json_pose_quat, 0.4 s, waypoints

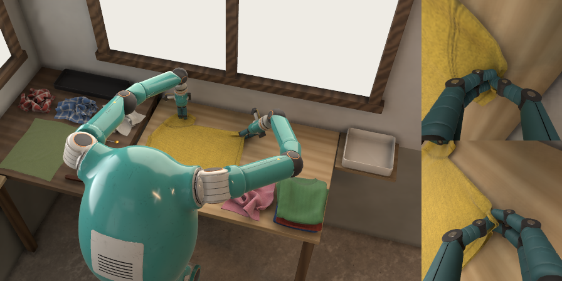R 598 -200 786, 13 61 -78, 73 -59 -34, 0, tips 0 -4 141, 12 7 145, -12 5 145. L 648 99 777, -1 -1 -100, 95 33 -1, 0, tips 0 4 142, 12 -1 142, -12 -8 145. Base. Camera -823 -537 2407, 63 21 -75, 30 -95 -2
{"right": {"position": [0.598, -0.200, 0.786], "rotation": [0.272, -0.872, -0.362, -0.188], "gripper": 0.000, "thumb": [0.000, -0.004, 0.141], "index": [0.012, 0.007, 0.145], "middle": [-0.012, 0.005, 0.145]}, "left": {"position": [0.648, 0.099, 0.777], "rotation": [0.002, -0.580, -0.814, 0.007], "gripper": 0.000, "thumb": [0.000, 0.004, 0.142], "index": [0.012, -0.001, 0.142], "middle": [-0.012, -0.008, 0.145]}, "base": [0.000, 0.000, 0.000]}

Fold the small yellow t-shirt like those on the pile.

{"right": {"position": [0.597, -0.201, 0.788], "rotation": [0.269, -0.865, -0.377, -0.192], "thumb": [0.000, 0.010, 0.134], "index": [0.012, -0.008, 0.138], "middle": [-0.012, -0.007, 0.138]}, "left": {"position": [0.647, 0.100, 0.781], "rotation": [-0.003, -0.587, -0.810, 0.000], "thumb": [0.000, -0.011, 0.133], "index": [0.012, 0.007, 0.138], "middle": [-0.012, 0.008, 0.138]}}
